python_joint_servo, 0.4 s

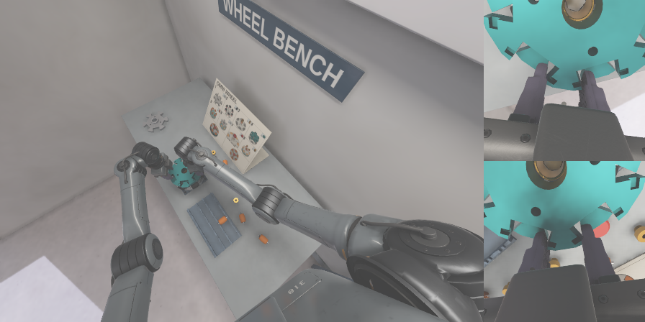R joints 33 -14 -20 59 -2 -95 -40, 570 2 958, 0 0 -100, 92 -38 0, 39. L joints 45 -3 -5 44 -50 -88 -57, 627 139 957, 0 0 -100, -92 38 0, 39. Torso joints 583. Base. Camera 212 -30 1693, 36 -21 -91, -50 -87 0
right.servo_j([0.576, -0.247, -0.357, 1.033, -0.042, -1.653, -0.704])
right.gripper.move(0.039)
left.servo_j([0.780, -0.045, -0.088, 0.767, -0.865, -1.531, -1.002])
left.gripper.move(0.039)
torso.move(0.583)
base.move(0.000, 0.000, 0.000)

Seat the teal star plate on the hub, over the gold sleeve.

right.servo_j([0.581, -0.250, -0.354, 1.024, -0.042, -1.651, -0.704])
right.gripper.move(0.026)
left.servo_j([0.791, -0.045, -0.091, 0.751, -0.857, -1.524, -1.009])
left.gripper.move(0.026)
